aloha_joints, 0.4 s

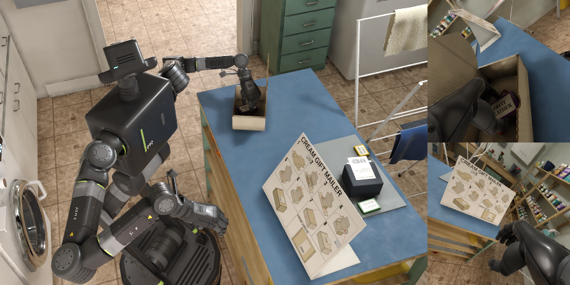R joints 57 65 -40 130 73 -75 30, 395 -202 261, 6 9 -99, 86 49 10, 44, tips 15 18 124, 21 76 125, 4 76 126, -12 77 122, -27 79 109. L joints 131 137 -123 97 96 -78 -72, 167 557 36, 0 -1 -100, -80 60 0, 31, tips 15 -13 125, 15 -72 125, 6 -45 62, -10 -43 56, -22 -42 51. Torso joints 373. Base. Camera 791 -813 1412, -35 59 -73, 88 48 -4
[2.288, 2.394, -2.154, 1.695, 1.680, -1.362, -1.252, 0.32, 0.015, -0.013, 0.125, 0.015, -0.072, 0.125, 0.006, -0.045, 0.062, -0.010, -0.043, 0.056, -0.022, -0.042, 0.051, 0.993, 1.135, -0.703, 2.278, 1.276, -1.302, 0.517, 0.45, 0.015, 0.018, 0.124, 0.021, 0.076, 0.125, 0.004, 0.076, 0.126, -0.012, 0.077, 0.122, -0.027, 0.079, 0.109, 0.373, 0.000, 0.000, 0.000]

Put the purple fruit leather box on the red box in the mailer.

[2.283, 2.393, -2.163, 1.694, 1.681, -1.345, -1.257, 0.39, 0.015, -0.008, 0.124, 0.014, -0.079, 0.125, 0.006, -0.045, 0.062, -0.010, -0.042, 0.056, -0.022, -0.042, 0.051, 0.991, 1.134, -0.705, 2.276, 1.274, -1.301, 0.516, 0.45, 0.015, 0.017, 0.124, 0.021, 0.076, 0.125, 0.004, 0.076, 0.126, -0.012, 0.077, 0.122, -0.027, 0.079, 0.109, 0.374, 0.000, 0.000, 0.000]
